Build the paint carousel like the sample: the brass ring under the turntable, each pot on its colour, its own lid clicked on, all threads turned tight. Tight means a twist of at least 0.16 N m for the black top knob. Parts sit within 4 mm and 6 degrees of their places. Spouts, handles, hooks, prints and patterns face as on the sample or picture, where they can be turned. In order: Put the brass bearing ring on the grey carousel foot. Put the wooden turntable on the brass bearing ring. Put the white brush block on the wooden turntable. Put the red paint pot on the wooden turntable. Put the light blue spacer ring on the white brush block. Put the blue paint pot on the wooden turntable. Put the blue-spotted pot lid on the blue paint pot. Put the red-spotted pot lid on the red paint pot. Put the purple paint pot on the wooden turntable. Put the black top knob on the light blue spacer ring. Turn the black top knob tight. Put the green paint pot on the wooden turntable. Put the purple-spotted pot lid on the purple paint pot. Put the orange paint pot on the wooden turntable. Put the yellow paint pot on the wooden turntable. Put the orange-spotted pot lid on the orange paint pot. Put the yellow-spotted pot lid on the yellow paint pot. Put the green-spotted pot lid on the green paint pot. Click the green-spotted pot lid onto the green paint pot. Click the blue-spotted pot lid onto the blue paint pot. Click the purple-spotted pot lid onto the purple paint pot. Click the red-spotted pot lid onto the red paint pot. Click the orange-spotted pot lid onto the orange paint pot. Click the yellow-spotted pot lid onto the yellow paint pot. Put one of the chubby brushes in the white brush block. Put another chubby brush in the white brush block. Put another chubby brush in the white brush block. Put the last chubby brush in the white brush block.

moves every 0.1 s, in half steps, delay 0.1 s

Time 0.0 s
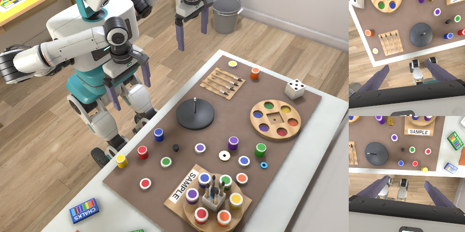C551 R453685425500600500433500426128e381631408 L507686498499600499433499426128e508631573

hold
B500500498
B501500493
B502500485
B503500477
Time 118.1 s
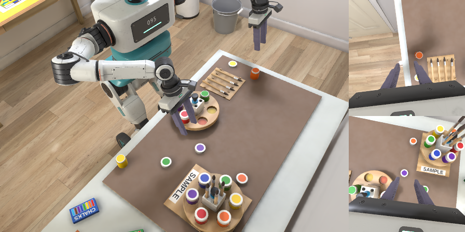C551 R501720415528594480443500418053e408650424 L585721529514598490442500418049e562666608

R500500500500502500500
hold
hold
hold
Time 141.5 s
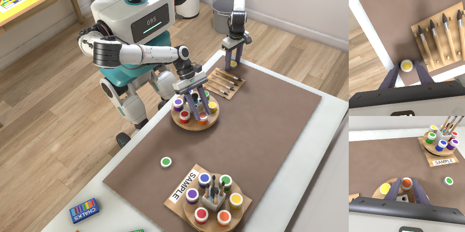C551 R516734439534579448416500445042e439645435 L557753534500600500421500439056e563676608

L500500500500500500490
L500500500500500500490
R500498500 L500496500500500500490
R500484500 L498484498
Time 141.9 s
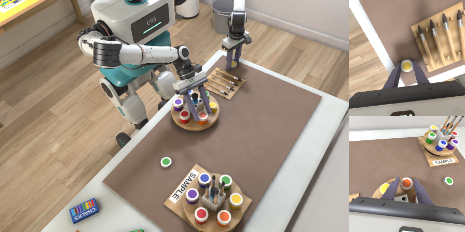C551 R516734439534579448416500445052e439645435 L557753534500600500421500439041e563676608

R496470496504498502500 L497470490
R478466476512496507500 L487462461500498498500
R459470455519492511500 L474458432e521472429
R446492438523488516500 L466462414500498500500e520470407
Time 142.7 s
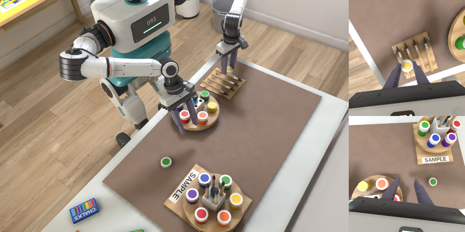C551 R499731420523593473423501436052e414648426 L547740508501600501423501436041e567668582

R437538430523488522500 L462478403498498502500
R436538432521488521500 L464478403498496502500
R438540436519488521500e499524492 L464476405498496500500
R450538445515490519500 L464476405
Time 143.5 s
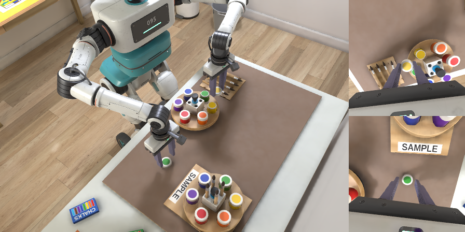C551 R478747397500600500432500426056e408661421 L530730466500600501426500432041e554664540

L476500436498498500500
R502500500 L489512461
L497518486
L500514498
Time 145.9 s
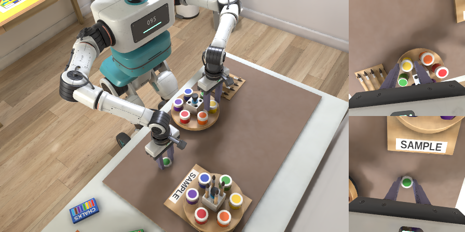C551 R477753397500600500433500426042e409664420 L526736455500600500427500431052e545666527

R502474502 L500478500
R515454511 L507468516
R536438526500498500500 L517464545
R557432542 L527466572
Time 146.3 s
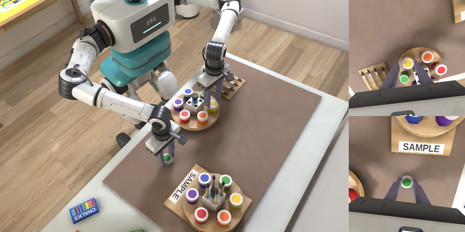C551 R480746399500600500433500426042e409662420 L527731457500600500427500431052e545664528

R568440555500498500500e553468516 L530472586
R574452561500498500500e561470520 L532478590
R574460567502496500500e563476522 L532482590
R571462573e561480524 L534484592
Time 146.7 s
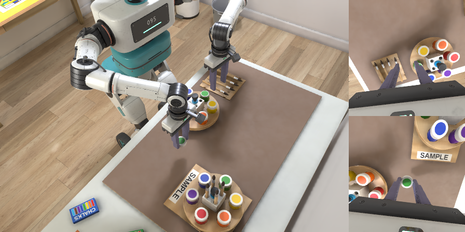C551 R495734411500600500435500424042e420655424 L533725476500600499427500431052e556660545

R567464579500496500500e556478528 L534484592
R559464584 L532486592
R552464588500498498500 L532486592
R542466593500496498500 L532488590
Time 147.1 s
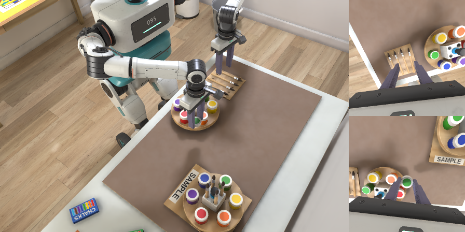C551 R509726429500600500436500423042e433651430 L541722496500600499427500431052e564659565

R534466596 L532490588
R525470600502496500500e534472534 L531494580
R519476604 L526498566
R515492603500498500500 L517502547
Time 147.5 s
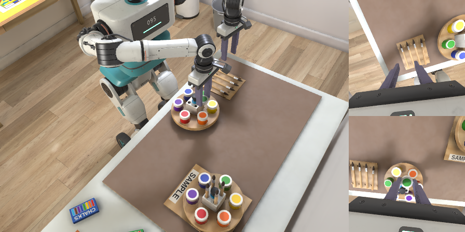C551 R516719450500600500438500421042e441645437 L548720514500600499427499431052e566662585

R511516601500496500500 L510508529
R507540581 L505510516
R503558548
R501558522e514518501
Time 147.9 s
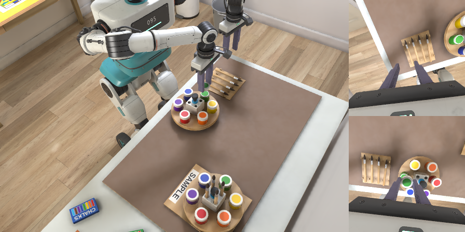C551 R518724470500600499440499420042e449643443 L550721520500600500427500431052e565664593

R499544508e508514499
R500524502500498500500e502508498
Le498492500
R500502498
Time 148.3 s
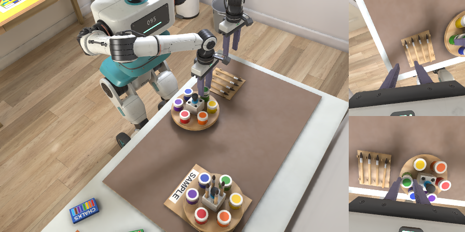C551 R518732472500600500440500420042e451647443 L550721520500600500427500431052e565664593

hold
hold
hold
R502506498
R504512498
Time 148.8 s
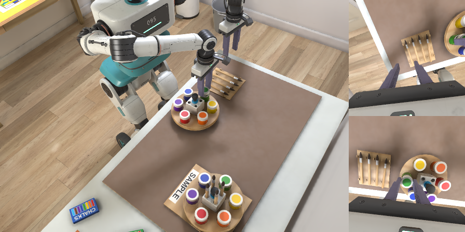C551 R518732471500600500441500420042e451647443 L550721520500600500427500431052e565663593

R502514498
R500512500500502498500
R500510500
R500508500500500500511
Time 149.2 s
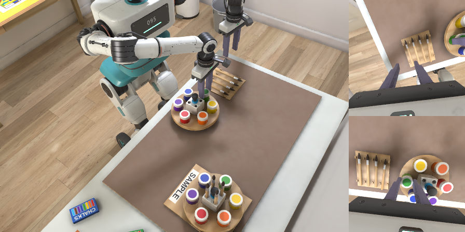C551 R519735471501600500440500420042e452648443 L550721520500600500427500431052e565663593

hold
hold
hold
hold
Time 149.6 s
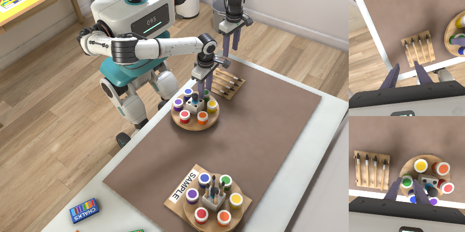C551 R519736471500600500440500420052e452649442 L550721520500600500427500431052e565663593

hold
R500498500 L500500500500500500469
R500486500 L502508494504498502500
R500472500500500500460 L503518486507496509500
R500464498500500500460 L502530474515494515500
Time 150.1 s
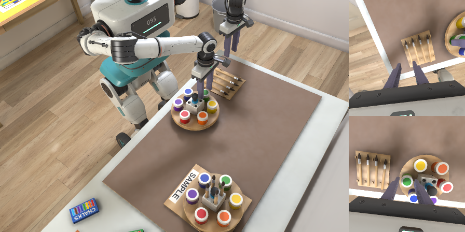C551 R519733471501600500440500420053e452648443 L550722519498600502428500431029e565663592

R500466500502500500460 L502540464519490519500
R498486500 L503548458522490524500
R500508500500500500460 L503550458522490526500
R500514500500500500471 L503550458520488523500
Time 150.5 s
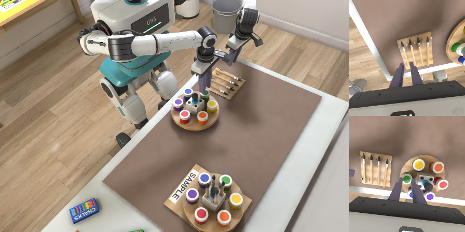C551 R519729471501600500440501420011e450646443 L550733510479596518434500425021e567668573

L503550460520488523500
L502546466517490521500
L502540476513492517500
L501530488507494509500
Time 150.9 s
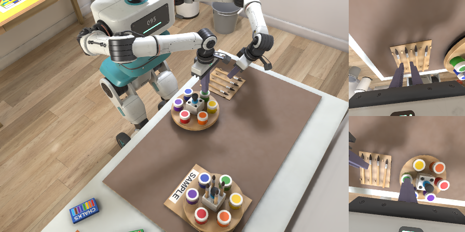C551 R519730471501600501440501420000e450647442 L551742503463589528439500421021e565674560

L500522496502498504500
L502512500
L502504500500500500500
hold
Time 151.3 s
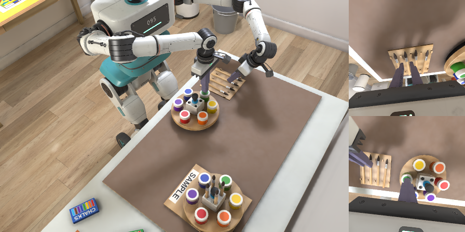C551 R519730471501600501440501420000e450647442 L551746503460586530440500420021e563678555

hold
hold
R500518500498500502500
R500536502
R496544506e510510503
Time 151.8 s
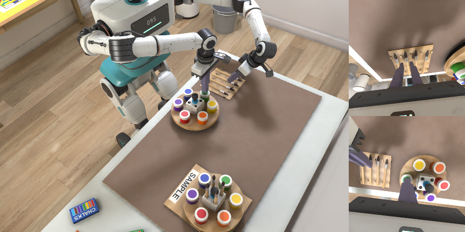C551 R519733471500600500440500420000e452648443 L551746503460586530440500420021e563678555

R490542503
R488544503
R490538501
R496502496
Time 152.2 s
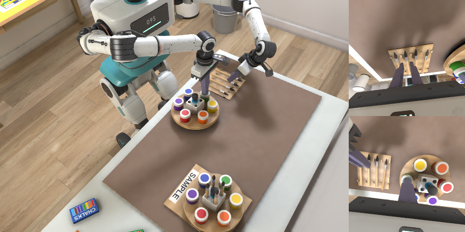C551 R519734472502600499440500420000e452647443 L551745503460587530440500420021e563678555

R498466494
R471460510 L500498498
R432478528
R415504516e445472476
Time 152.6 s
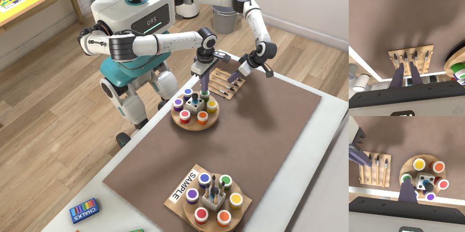C551 R516729472500600500440499420000e449645443 L551746502460586530440500420021e563678555

R420516497
R450524493
R482532497
R494538502
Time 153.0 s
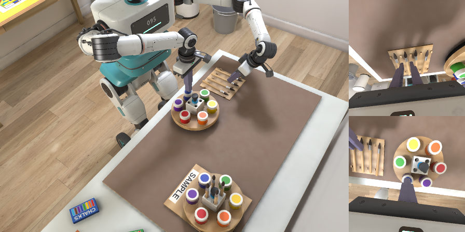C551 R501732474501600499440500420000e439642437 L551746502460586530440500420021e563678555

R488538505
R486540503
R490534501
R500498496
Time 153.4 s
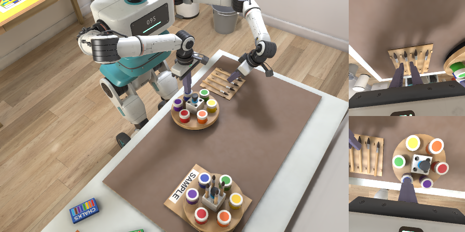C551 R500734474503600498440500420000e439642437 L551745503460587530440500420021e563678555

R507464488
R480460475e467486490
R443480460e436488474
R442504438e432504467
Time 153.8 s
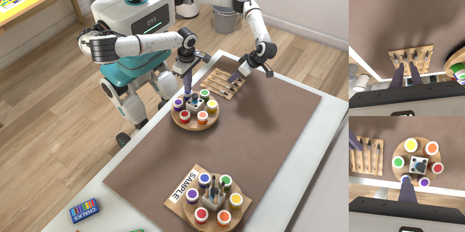C551 R499729471500600499440499420000e436641436 L551746502460586530440500420021e563678555

R465516429e446516470
R485526453
R493534485
R492538501
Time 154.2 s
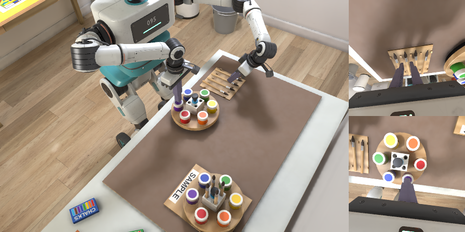C551 R490732459500600500440500420000e424643430 L551746502460586530440500420021e563678555

R486538503
R486538503
R490532501
R504498498
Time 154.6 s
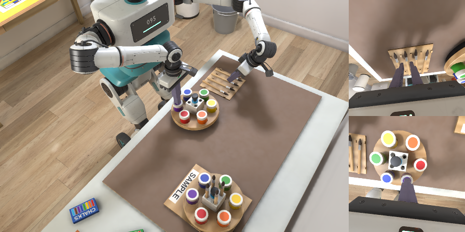C551 R489734459503600498440500420000e423644429 L551745503460587530440500420021e563678555

R517464491
R517460463e496490504
R506480436e482500495
R519504427e499514492
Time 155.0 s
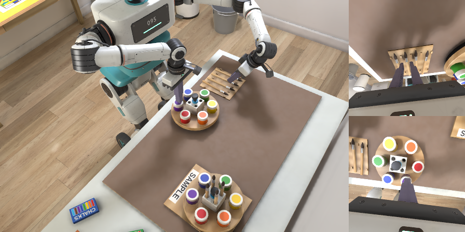C551 R491729456500600500440500420000e423643430 L551746502460586530440500420021e563678555

R536514434
R529510462
R511504487
hold
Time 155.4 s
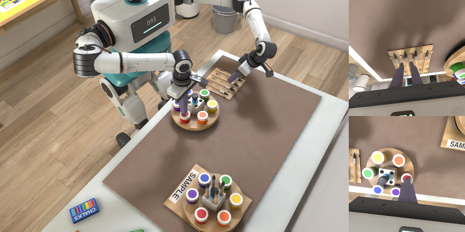C551 R496730443499600500440500420000e424647428 L551746502460587530440500420021e563678555

hold
hold
R502516502
R502532502
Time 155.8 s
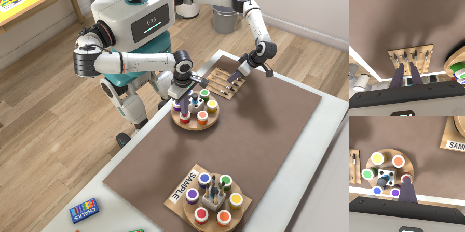C551 R497731442500600499440500420000e425647428 L551746502460587530440500420021e563678555

R496542502
R488544501
R488546501
R490540501
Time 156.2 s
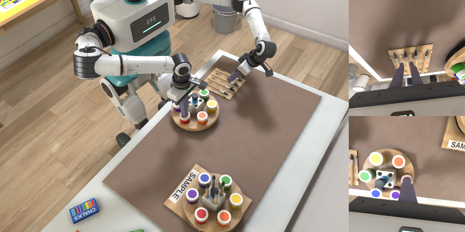C551 R497734442502600499440500420000e424649427 L551745503460587530440500420021e563678555

R502502502
R518466499e521484515
R545460487e535486518
R561478480e551502517
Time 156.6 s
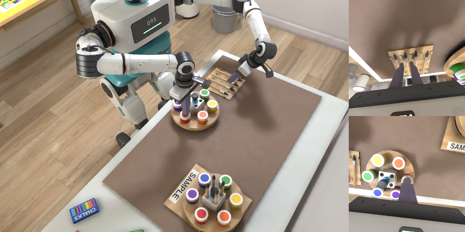C551 R500730442500600500440500420000e426648429 L551746502460586530440500420021e563678555

R571506489e565514520
R574518505
R547524509
R516532503
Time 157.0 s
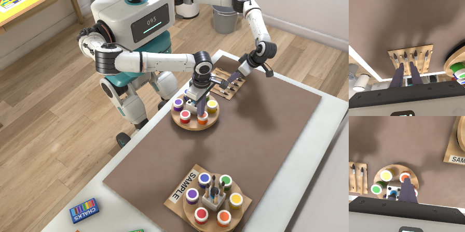C551 R514731441499600500440500420000e440650433 L551746502460587530440500420021e563678555

R496542498
R490546499
R488548501
R488542501
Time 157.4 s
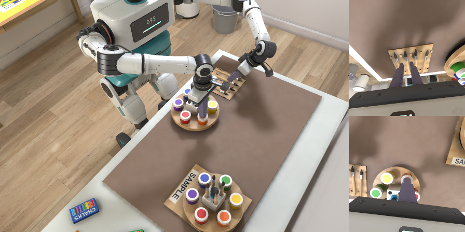C551 R515734440502600499440500420000e441652433 L551745503460587530440500420021e563678555

R498504502
R510466505
R533460522e530482528
R549478545
